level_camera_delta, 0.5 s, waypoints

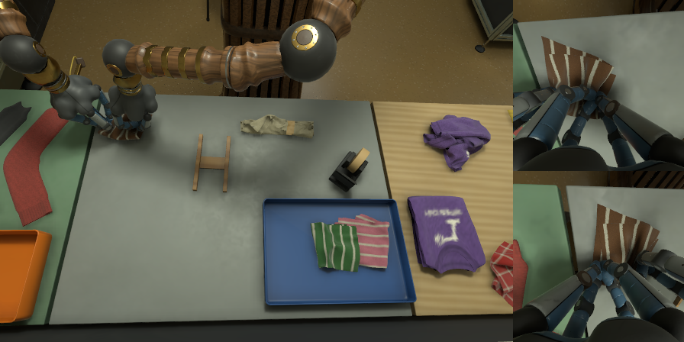R -429 777 467, 20 98 0, 69 -13 -71, 3, tips 0 -5 182, 10 4 181, 1 17 175, -5 6 182. L -322 779 471, -18 98 0, 70 13 70, 0, tips 0 2 180, 15 -4 176, 3 -13 172, -9 -7 181. Base. Camera 800, 6 93 37, 100 -7 0

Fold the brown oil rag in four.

R495504501501500507553t500466498i528496499m499523504r466495498 L505502500500500494556t500536499i526504503m496473508r471505499 B500500500
